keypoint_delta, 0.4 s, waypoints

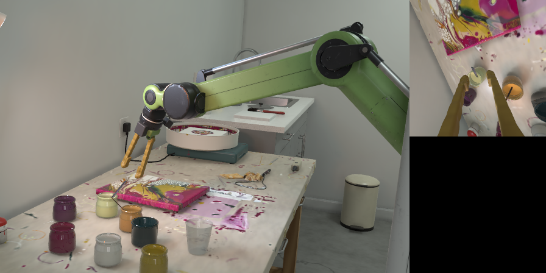R -196 417 1534, -32 91 25, 80 40 -44, 42. Camera 574, 1 19 98, 100 -6 0

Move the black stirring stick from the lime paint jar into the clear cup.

R491505499504502498498498504
